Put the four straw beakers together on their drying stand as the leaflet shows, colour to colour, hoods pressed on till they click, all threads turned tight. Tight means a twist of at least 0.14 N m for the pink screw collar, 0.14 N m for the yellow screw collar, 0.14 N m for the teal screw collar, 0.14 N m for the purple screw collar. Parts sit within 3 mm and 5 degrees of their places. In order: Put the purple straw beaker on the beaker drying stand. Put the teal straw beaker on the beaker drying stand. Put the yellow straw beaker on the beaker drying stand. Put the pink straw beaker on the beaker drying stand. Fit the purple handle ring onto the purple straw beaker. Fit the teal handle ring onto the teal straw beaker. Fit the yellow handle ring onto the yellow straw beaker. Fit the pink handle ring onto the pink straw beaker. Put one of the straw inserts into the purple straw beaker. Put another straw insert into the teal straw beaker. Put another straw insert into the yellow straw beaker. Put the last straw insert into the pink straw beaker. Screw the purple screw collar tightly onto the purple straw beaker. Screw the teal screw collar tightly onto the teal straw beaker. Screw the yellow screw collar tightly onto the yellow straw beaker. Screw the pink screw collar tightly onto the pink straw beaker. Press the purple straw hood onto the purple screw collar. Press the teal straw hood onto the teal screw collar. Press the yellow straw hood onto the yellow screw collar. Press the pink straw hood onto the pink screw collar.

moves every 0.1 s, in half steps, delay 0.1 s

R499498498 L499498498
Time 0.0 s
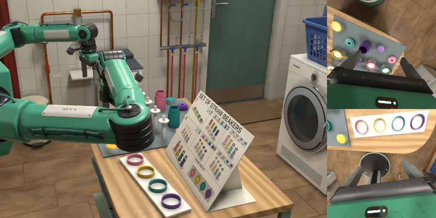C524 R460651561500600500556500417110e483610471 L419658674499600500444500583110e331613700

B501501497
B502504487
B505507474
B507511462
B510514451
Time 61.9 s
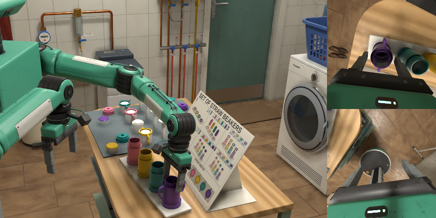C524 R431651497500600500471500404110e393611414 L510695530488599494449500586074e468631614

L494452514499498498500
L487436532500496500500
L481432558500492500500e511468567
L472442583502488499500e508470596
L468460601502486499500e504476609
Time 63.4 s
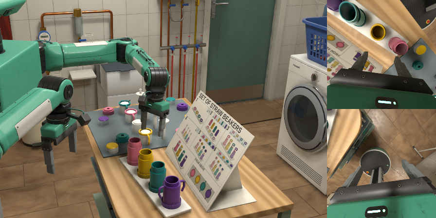C524 R431651497500600500471500404110e392611413 L490677595493600495418497558074e455622686

L462508616504468500500
L463508613504468500500
L464508612504468500500e424498579
L464508612504468500500e417492578
L463506613503468501500
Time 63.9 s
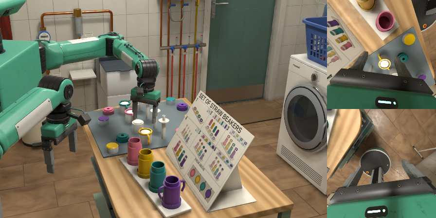C524 R431651497500600500471500404110e392611413 L482679621495600496406496535074e439622705

L463506610502468499500
L463506610504468498500
L463508610504470498500
L465506609504472498500
L465506609502472499500
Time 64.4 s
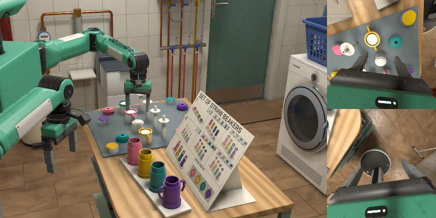C524 R431651497500600500471500404110e393612414 L472681653497600497400497504074e408622725

L465506609502474499500e403490531
L463506610502476499500
L463506608504478498500
L463508608502478499500
L465506609502480499500
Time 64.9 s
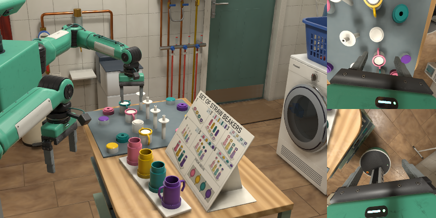C524 R431651498500600500471500404110e393611413 L463683682499600499402499482074e382619731

L465508609502482499500
L463510608502482499500e429494504
L465516600502484499500e439500501
L472522588502486499500
L478528564502490499500
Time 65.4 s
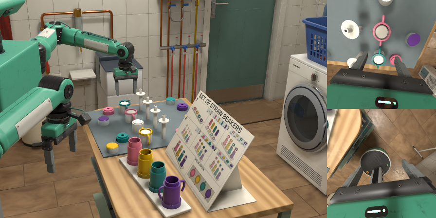C524 R431651498501600500471500404110e393611413 L454687710500600499406499467074e364618732

L487528534
L494520514
L497508504
hold
hold
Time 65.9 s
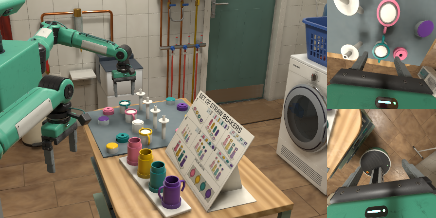C524 R431651498500600500471500404110e393611414 L452692717500600500407500464074e362617732

hold
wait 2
L500496496
L501496493
hold
hold
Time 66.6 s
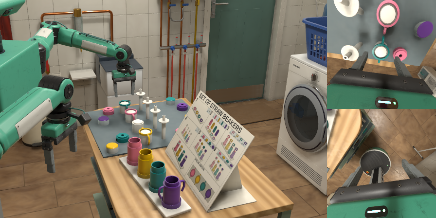C524 R431651498500600500471500404110e393611414 L452692716500600500407500464074e363617732

hold
L496512502
L496528505500498500500
L497540506
L498544505
